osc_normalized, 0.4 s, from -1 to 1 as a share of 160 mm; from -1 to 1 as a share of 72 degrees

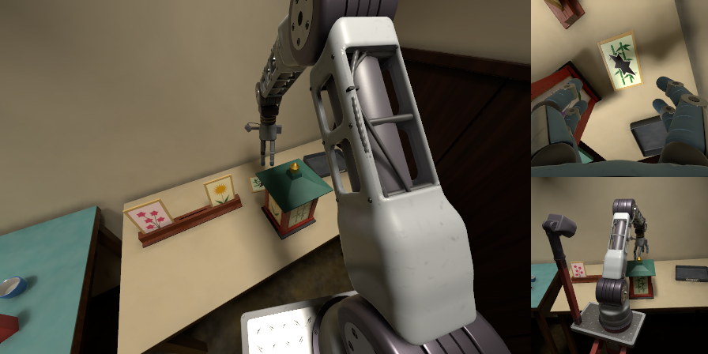R 906 64 946, 0 0 -100, 98 -19 0, 105, tips 18 -60 147, 18 60 147, -18 60 147, -18 -60 147. Base. Head -9 43. Camera 286 177 1402, 72 -12 -69, -16 -99 0

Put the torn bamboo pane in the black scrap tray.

[0.069, 0.018, -0.552, 0.001, 0.003, 0.174, -0.68, 0.000, 0.000, 0.000, 0.000, 0.000, 0.000, 0.000, 0.000, 0.000, 0.000, 0.000, 0.000, 0.000, 0.000, 0.000, 0.000, 0.000]
